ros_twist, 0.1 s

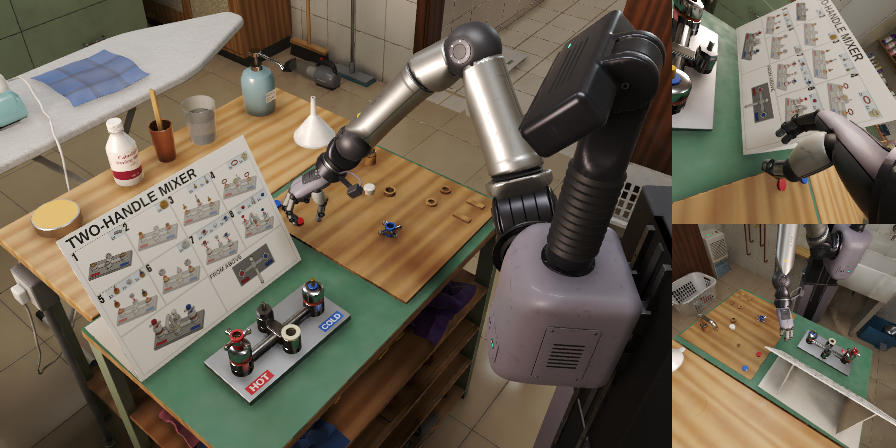R 455 -350 130, 0 1 -100, 99 13 0, 34, tips 12 16 105, 20 63 105, 5 63 105, -8 34 55. Base. Camera 302 625 1000, 7 -74 -67, -100 -9 -1

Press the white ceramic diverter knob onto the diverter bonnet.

twist: {linear: {x: -0.097, y: -0.207, z: -0.023}, angular: {x: 0.00, y: 0.00, z: 0.00}}
gripper: {position: 0.034}
thumb: {thumb_x: 0.000, thumb_y: 0.000, thumb_z: 0.000}
index: {index_x: 0.000, index_y: 0.000, index_z: 0.000}
middle: {middle_x: 0.000, middle_y: 0.000, middle_z: 0.000}
ring: {ring_x: 0.000, ring_y: 0.000, ring_z: 0.000}
cmd_vel: {linear: {x: 0.000, y: 0.000}, angular: {z: 0.00}}
